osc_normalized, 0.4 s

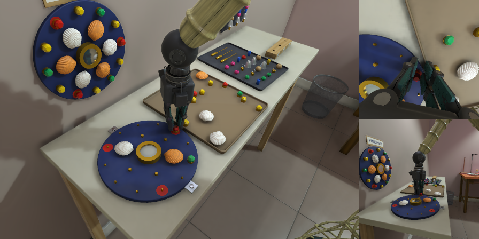R 796 -66 38, 1 0 -100, -82 -58 -1, 18. Base. Camera 630 418 523, 21 -70 -69, -93 -35 6

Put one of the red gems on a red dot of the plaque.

[0.000, 0.001, -0.009, 0.002, 0.000, 0.013, 0.50, 0.000, 0.000, 0.000]
